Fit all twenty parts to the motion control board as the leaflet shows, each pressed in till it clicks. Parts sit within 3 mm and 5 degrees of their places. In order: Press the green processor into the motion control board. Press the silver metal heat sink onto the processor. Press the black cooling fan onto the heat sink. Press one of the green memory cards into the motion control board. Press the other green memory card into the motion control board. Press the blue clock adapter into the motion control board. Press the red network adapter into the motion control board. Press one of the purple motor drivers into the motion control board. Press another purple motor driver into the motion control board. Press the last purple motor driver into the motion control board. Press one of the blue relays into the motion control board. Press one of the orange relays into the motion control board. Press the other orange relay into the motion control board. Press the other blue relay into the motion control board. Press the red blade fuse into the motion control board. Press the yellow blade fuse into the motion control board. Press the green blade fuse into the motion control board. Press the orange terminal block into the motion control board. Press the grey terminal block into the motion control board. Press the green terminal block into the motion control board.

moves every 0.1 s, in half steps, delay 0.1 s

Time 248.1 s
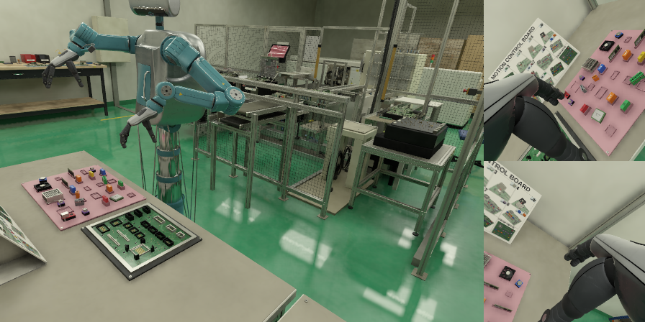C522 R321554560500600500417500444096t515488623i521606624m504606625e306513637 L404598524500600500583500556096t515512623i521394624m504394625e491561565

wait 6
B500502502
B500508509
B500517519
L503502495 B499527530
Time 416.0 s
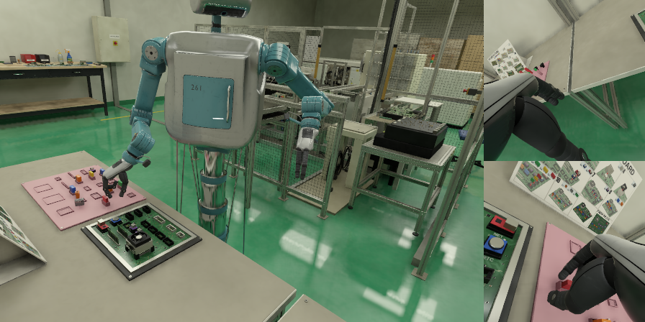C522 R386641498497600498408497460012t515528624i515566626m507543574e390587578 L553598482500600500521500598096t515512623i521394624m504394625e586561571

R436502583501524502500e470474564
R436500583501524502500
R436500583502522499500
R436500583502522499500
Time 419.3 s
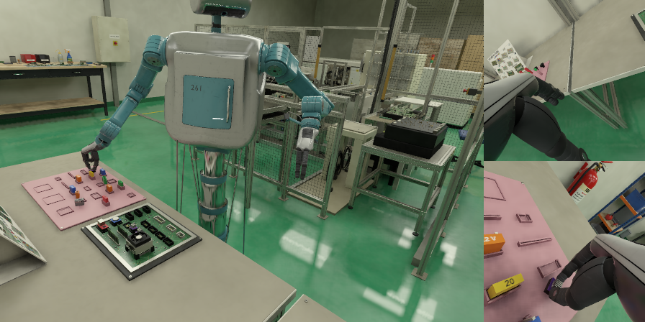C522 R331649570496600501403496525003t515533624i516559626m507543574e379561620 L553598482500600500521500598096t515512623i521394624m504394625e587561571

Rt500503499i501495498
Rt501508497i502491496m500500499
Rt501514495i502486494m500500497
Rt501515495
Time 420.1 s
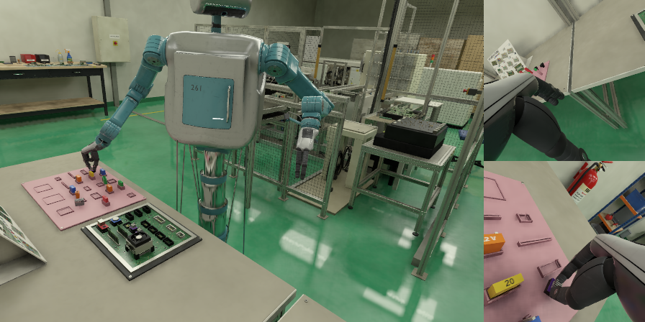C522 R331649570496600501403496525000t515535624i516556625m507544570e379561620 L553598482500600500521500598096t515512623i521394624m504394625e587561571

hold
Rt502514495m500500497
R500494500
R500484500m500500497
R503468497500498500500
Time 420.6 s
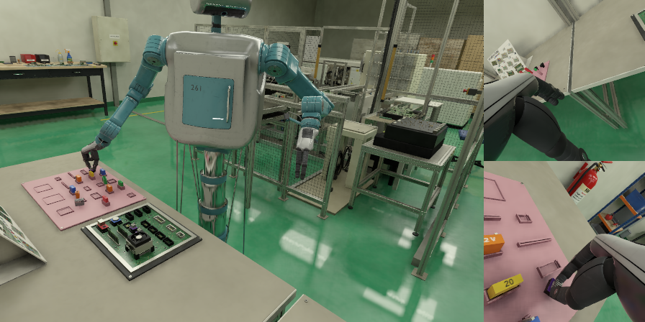C522 R331648570496600501403496525000t515535624i516556626m507544565e379561620 L553598482500600500521500598096t515512623i521394624m504394625e587561571

R508454491498494501500e490472516
R519456475500482500500m500501499e485470513
R531466459500470500500e483476505
R537482451500464500500e485486498
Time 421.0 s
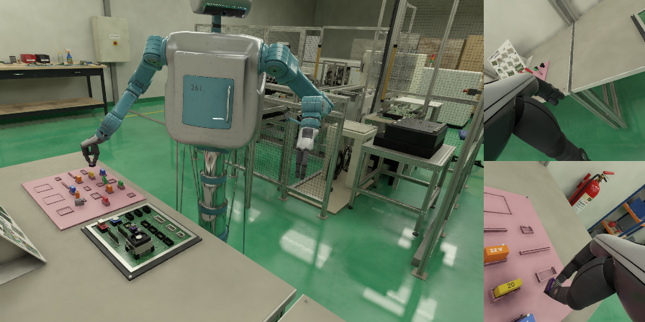C522 R334639566496600501401496516000t515535624i516556626m507544563e377555623 L553598482500600500521500598096t515512623i521394624m504394625e586561571

R540494448500462500500e486494494
R539498446500460500500e484498490
R539500446500460500500e481498487
R539500446500462500500e481500485
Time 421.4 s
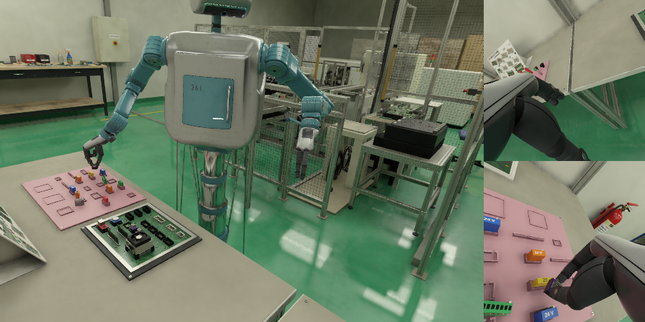C522 R343638555496600500401496488001t515535624i516556626m507545563e374554622 L553598482500600500521500598096t515512623i521394624m504394625e586561571

R539500446500462500500e480502483
R540500448499462498500e479502481
R540500448497460499500e479500481
R540500448497460499500e476500476
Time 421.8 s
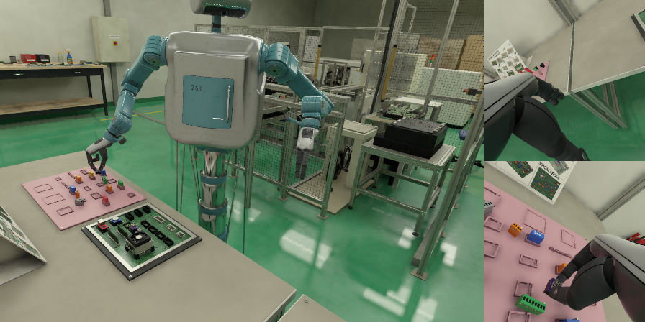C522 R350638545496600499407496464001t515535624i516556626m507545563e370554618 L553598482500600500521500598096t515512623i521394624m504394625e586561571

R540500448500462500500
R540500448500462500500
R539500446499462498500
R539500446499460498500
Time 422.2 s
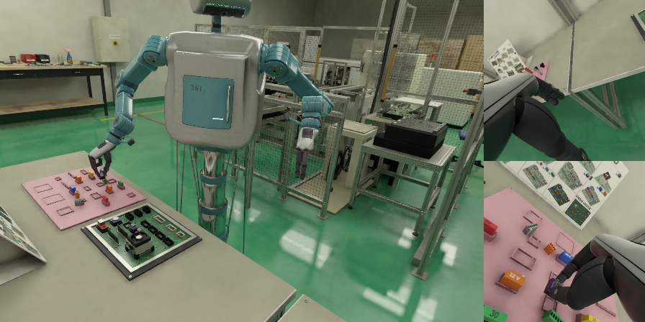C522 R359638533496600498421495438001t515535624i516556626m507545563e365555612 L553598482500600500521500598096t515512623i521394624m504394625e587561571

R540500448500460500500
R540500448500462500500
R540498448499462498500
R540498448499462498500
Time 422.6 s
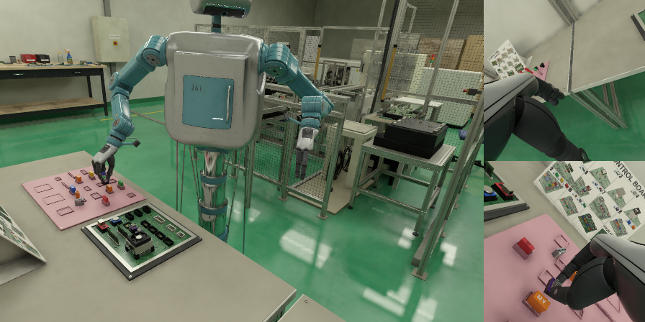C522 R369638520497600497445495416001t515535624i516556626m507545563e361557605 L553598482500600500521500598096t515512623i521394624m504394625e587561571

R538500448499462498500
R538500446499460498500
R539500446500460500500
R540500448500462500500
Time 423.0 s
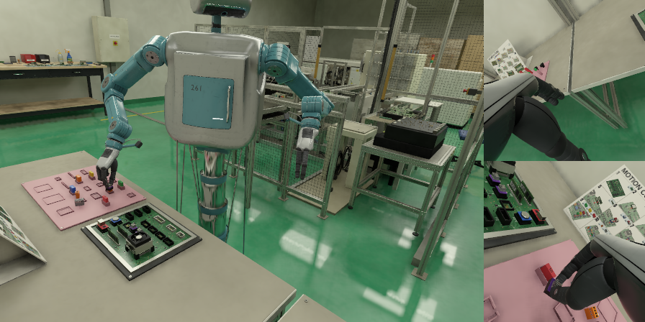C522 R377638509499600496472496404001t515535624i516556626m507545563e357559595 L553598482500600500521500598096t515512623i521394624m504394625e587561571

R540500448499462498500
R539498446499460498500
R539498446500460500500
R540498448500462500500
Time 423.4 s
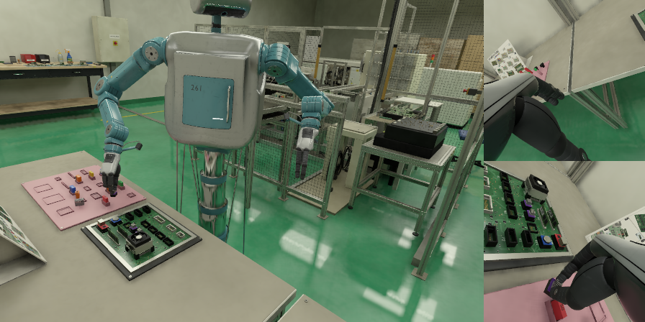C522 R386638497500600496500496400001t515535624i516556626m507545563e354561584 L553598482500600500521500598096t515512623i521394624m504394625e587561571

R540500448499462498500
R540500448499462498500
R539500446499462498500
R539498446499460498500
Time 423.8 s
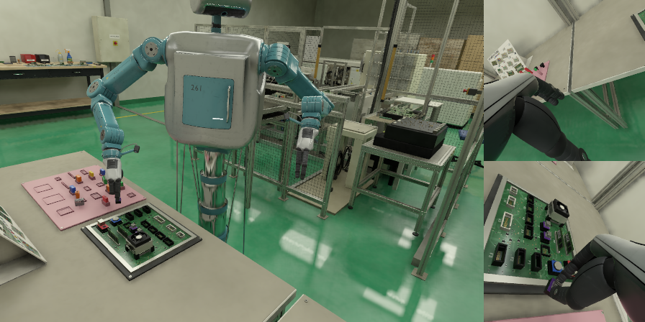C522 R395638486501600496528496404001t515535624i516556626m507545563e353562570 L553598482500600500521500598096t515512623i521394624m504394625e587561571

R540498448500460500500
R540500448500462500500
R540504448502462499500
R535514451500464500500
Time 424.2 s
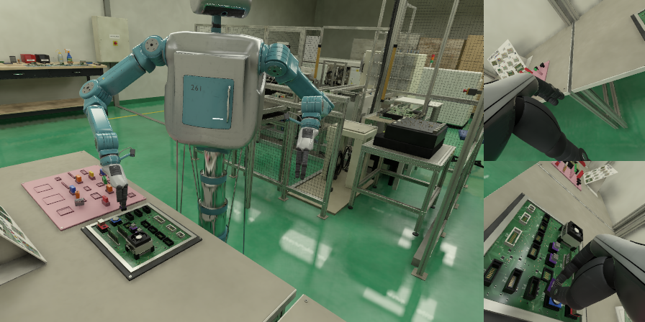C522 R403638474502600496554496416001t515535624i516556626m507545563e354561554 L553598482500600500521500598096t515512623i521394624m504394625e587561571

R529526459500470500500
R519534475499482498500
R511532488499492498500e521508474
R503522497
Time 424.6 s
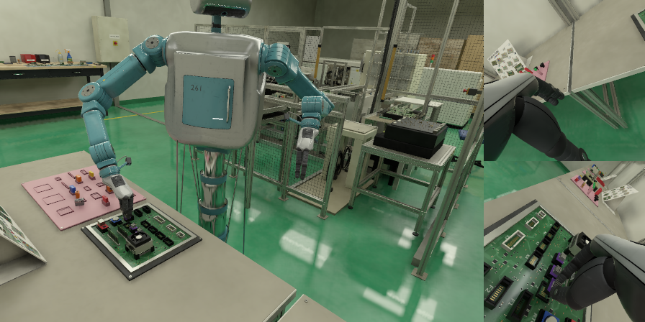C522 R409644467503600497569496427001t515535624i516556626m507545563e360561540 L553598481500600500521500598096t515512623i521394624m504394625e587561571

hold
R501502502
hold
hold
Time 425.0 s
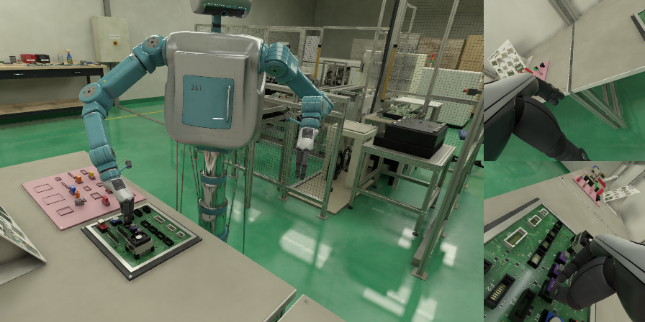C522 R409646467504600497569495428001t515535624i516556626m507545563e361562539 L553598482500600500521500598096t515512623i521394624m504394625e586561571

R500502500501498502500
R500504500
R501506497501498502500
R500508500
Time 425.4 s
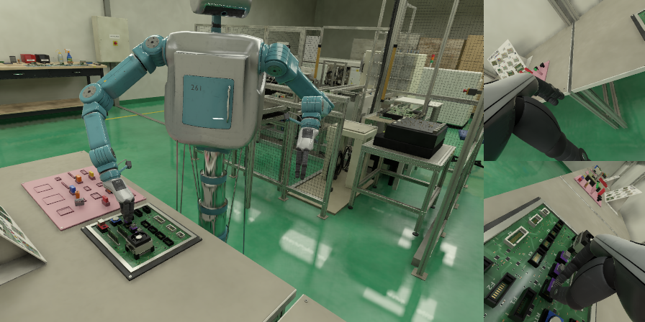C522 R409646467503600497570496429001t515535624i516556626m507545563e362562538 L553598482500600500521500598096t515512623i521394624m504394625e586561571

R500508500
R500510500
R501514502
R499518504t503514496
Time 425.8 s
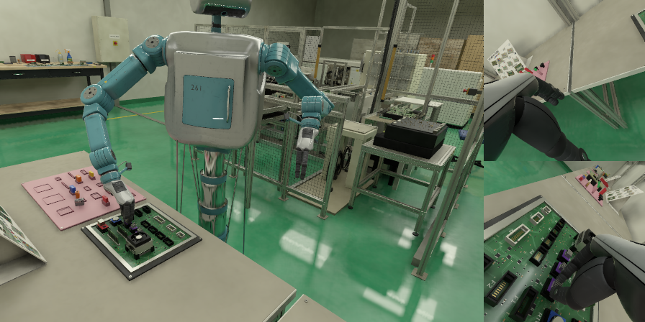C522 R409648466502600497570496429001t515535624i516556625m507545563e363563538 L553598482500600500521500598096t515512623i521394624m504394625e586561571

R500528506
R500536506
Rt501514496
hold
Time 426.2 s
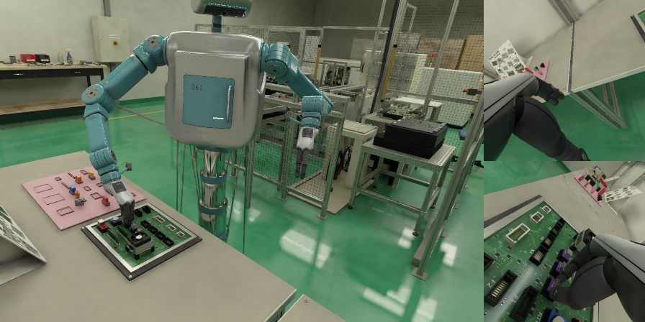C522 R409648466503600496570495429001t515535624i516556625m507545563e363563538 L553598482500600500521500598096t515512623i521394624m504394625e586561571

R500522506
R500510506
R499502504
R501494502
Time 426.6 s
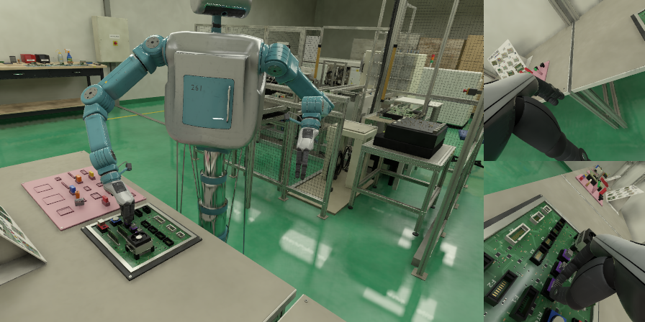C522 R409648466502600497570496429001t515535624i516556625m507545563e363563538 L553598482500600500521500598096t515512623i521394624m504394625e586561571

R501492502
hold
hold
hold
R500500500
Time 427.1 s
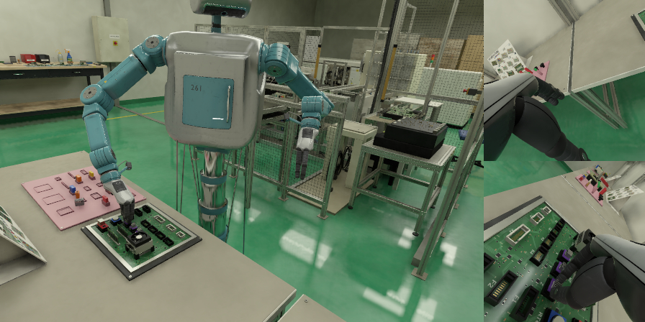C522 R409647467502600497570497429001t515535624i516557626m507545563e362563538 L553598481500600500521500598096t515512623i521394624m504394625e587561571

R500504500t501510497i502489496
R500504500t501503499i501496499
Rt500499500i500501500
Rt500499500i500502500
Rt500499500
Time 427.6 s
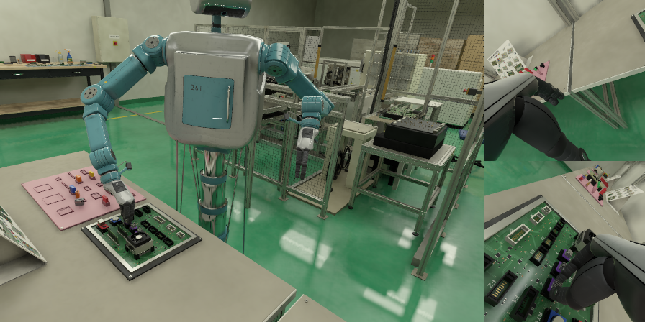C522 R409648467502600497570496429003t515534624i516557626m507545563e363563538 L553598482500600500521500598096t515512623i521394624m504394625e586561571

Rt500498500i499502500
Rt500496500i499505500m500500502
Rt500496500m500500504
Rt501498500m500499504
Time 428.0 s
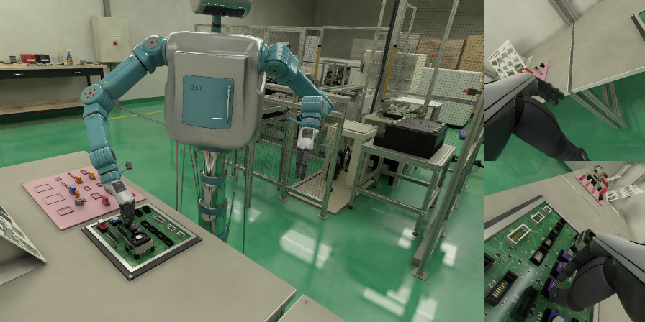C522 R409648467502600497570497429008t515530624i515561626m507545564e363563538 L553598482500600500521500598096t515512623i521394624m504394625e586561571

Rt500501500m499499507
R498498501t500501500m499500504
R495480504500502500500m499501504
R488460508500508500500t500498500i500502500m500500502
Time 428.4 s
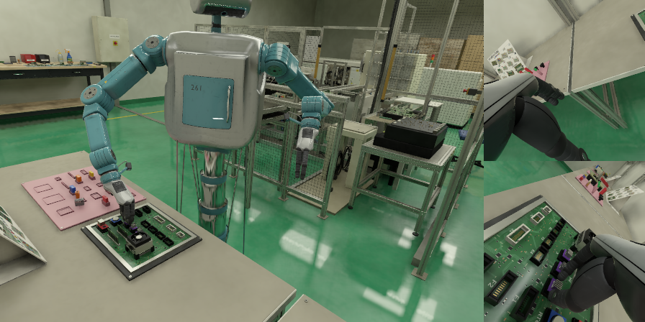C522 R409647467502600497570497429009t515530624i515564626m506544570e363563538 L553598482500600500521500598096t515512623i521394624m504394625e586561571

R471458522500518500500t500497500m500500502
R453470536500528500500m500500502
R442484543500534500500m500500502
R440494544499538498500
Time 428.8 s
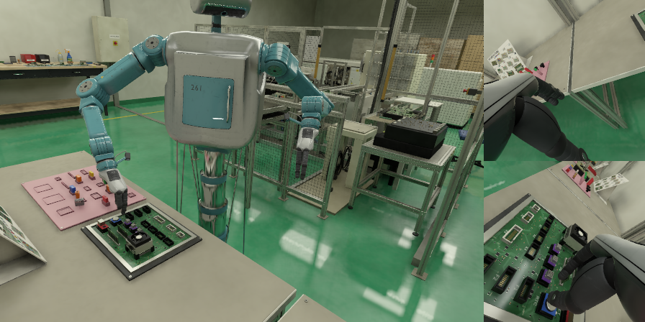C522 R401640472501600497558497419013t515527624i515566626m506544573e356559546 L553598482500600500521500598096t515512623i521394624m504394625e586561571

R440500542499538498500
R440502542500538500500
R440500544500538500500
R439500545500538500500
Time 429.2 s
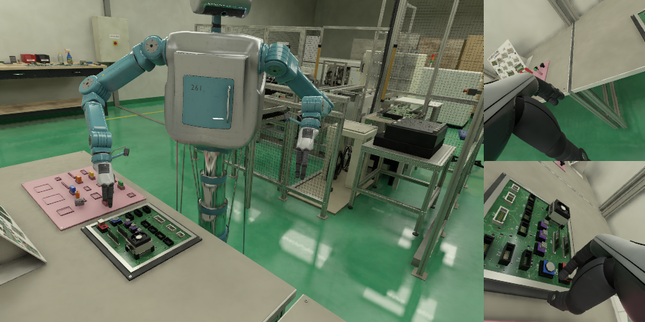C522 R388639481501600496533496406013t515527624i515566626m506544574e351558561 L553598482500600500521500598096t515512623i521394624m504394625e586561571

R439502545500536500500
R440502542500536500500
R440500542500538500500
R440500544501538502500
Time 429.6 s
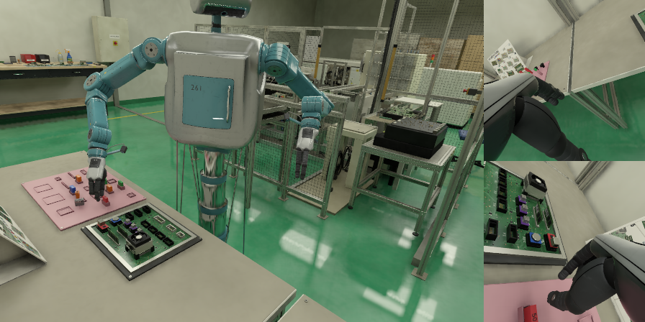C522 R375639491501600496506496400013t515527624i515566626m506544574e350556574 L553598482500600500521500598096t515512623i521394624m504394625e586561571

R439502545501538502500
R440502542498538501500
R440500542498538501500
R440500544501536502500e500484534
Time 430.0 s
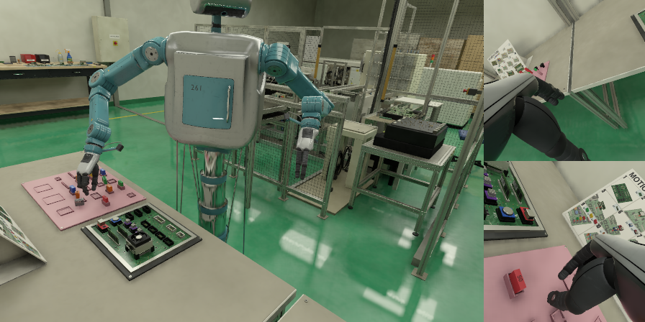C522 R362639500499600495478495402013t515527624i515566626m506544574e350554584 L553598482500600500521500598096t515512623i521394624m504394625e586561571

R440502544501536502500
R438502543500538500500
R439502545500538500500
R440500544501536502500
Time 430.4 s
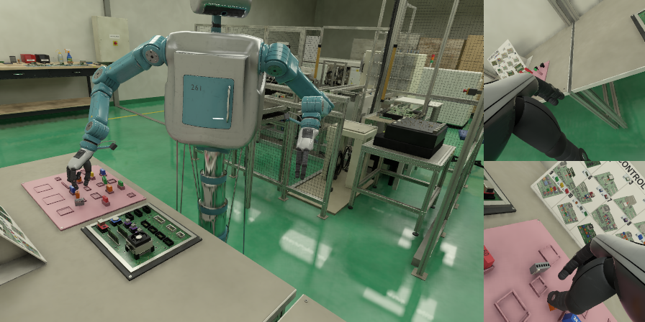C522 R349639509498600496453495412013t515527624i515566626m506544574e350551591 L553598482500600500521500598096t515512623i521394624m504394625e586561571

R447504538501534502500
R453508531500530500500
R465514523500522500500
R478516515501514502500
